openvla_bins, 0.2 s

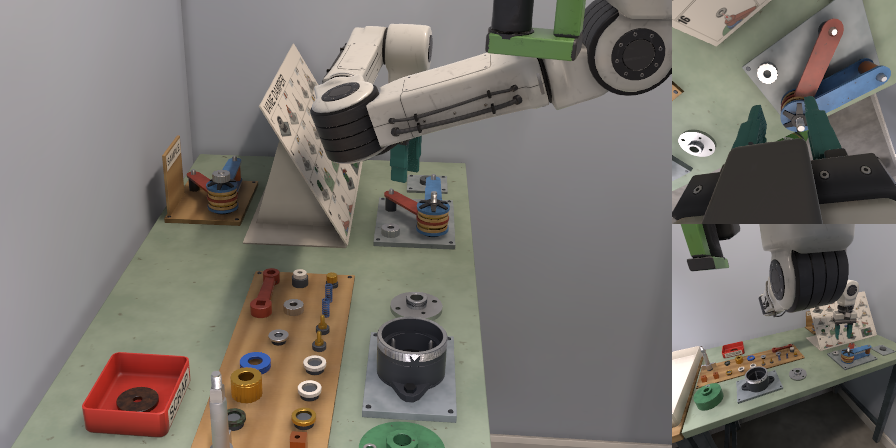R 125 -98 1605, 0 90 44, 47 -39 80, 45. Base. Camera 1603, 0 -90 -44

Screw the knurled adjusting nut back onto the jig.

115 143 127 128 69 99 121 128 128 128
